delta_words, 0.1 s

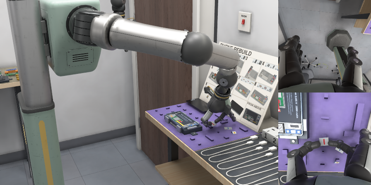R 274 609 1278, -13 94 32, 86 -6 51, 18, tips 0 -20 129, 23 93 136, 0 16 131, -23 95 136. L -112 377 1775, 0 100 0, 40 0 -92, 126, tips 0 76 145, 23 -74 147, 0 -74 147, -23 -74 147. Base. Camera 632, -2 34 94, 100 4 0

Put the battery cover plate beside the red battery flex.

R up 2 away 1 tipaway 0 close 15t500501499i500501500m500498499r500499501 B500500500
